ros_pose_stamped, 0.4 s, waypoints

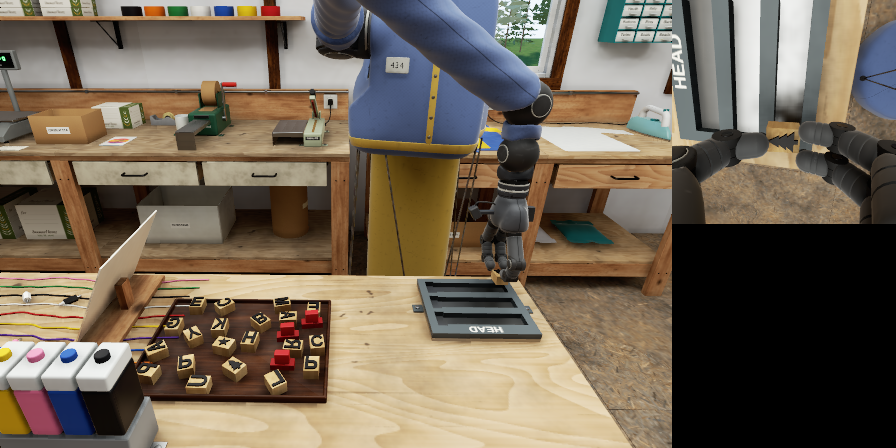R 532 248 58, 12 3 -99, -96 -23 -12, 26, tips 0 -26 159, 15 23 160, -15 23 161. Base. Camera 1360 93 554, -87 -23 -44, -25 97 0
pose: {position: {x: 0.5318, y: 0.2478, z: 0.0585}, orientation: {x: -0.785, y: 0.617, z: -0.038, w: 0.049}}
gripper: {position: 0.0259}
thumb: {thumb_x: 0.0000, thumb_y: -0.0258, thumb_z: 0.1591}
index: {index_x: 0.0152, index_y: 0.0226, index_z: 0.1603}
middle: {middle_x: -0.0152, middle_y: 0.0226, middle_z: 0.1605}
base: {forward: 0.0000, left: 0.0000, turn_left: 0.000}

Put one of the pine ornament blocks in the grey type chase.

pose: {position: {x: 0.5294, y: 0.2492, z: 0.0505}, orientation: {x: -0.785, y: 0.616, z: -0.036, w: 0.046}}
gripper: {position: 0.0114}
thumb: {thumb_x: 0.0000, thumb_y: -0.0202, thumb_z: 0.1562}
index: {index_x: 0.0152, index_y: 0.0174, index_z: 0.1580}
middle: {middle_x: -0.0152, middle_y: 0.0174, middle_z: 0.1583}
base: {forward: 0.0002, left: 0.0003, turn_left: -0.001}
